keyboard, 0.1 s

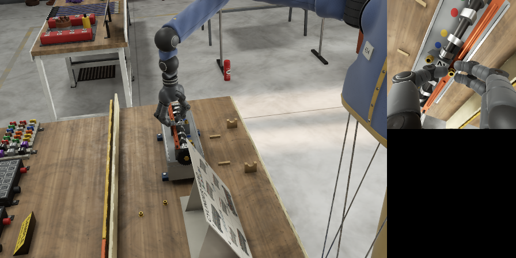R -130 905 1527, 0 100 1, -82 0 -58, 11, tips 0 -19 159, 15 14 159, -15 17 160. Base. Camera 1081, -3 52 85, 100 5 0

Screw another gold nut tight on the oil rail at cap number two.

> d1 f1 w1 q11
